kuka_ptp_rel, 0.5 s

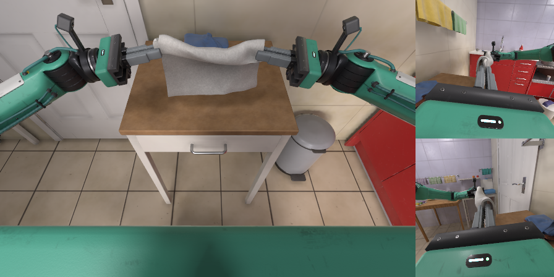R joints 60 62 -66 116 -3 32 78, 535 -120 1018, 14 98 14, 98 -16 9, 5. L joints 51 59 -54 116 -16 33 89, 532 115 1024, 13 -98 14, -99 -14 -9, 4. Torso joints 510. Base. Head 0 56. Camera 125 0 1289, 56 0 -83, 0 -100 0

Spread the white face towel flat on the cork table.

R: GRIP(4.8)
L: GRIP(1.0)
